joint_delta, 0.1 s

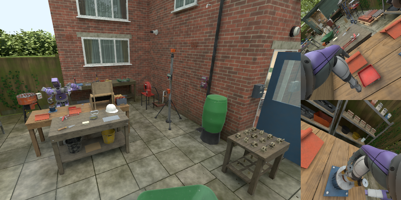R joints 149 8 -122 68 108 -110 152, 563 -114 977, -1 0 -100, -24 -97 0, 20, tips 16 29 124, 23 65 125, 6 64 125, -10 40 63. L joints 135 64 -66 114 81 -96 48, 499 253 1097, 0 0 -100, -100 0 0, 72, tips 15 12 123, 15 -106 124, 6 -44 74, -10 -40 66. Torso joints 334. Base. Camera 4046 598 2097, -86 39 -34, 41 91 1

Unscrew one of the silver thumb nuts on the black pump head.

R543563509673385601342485t500510497i499496499m500495498r500500498 L499500499501499501501500t500500500i500500500m500500500r500500500 T501 B500500500
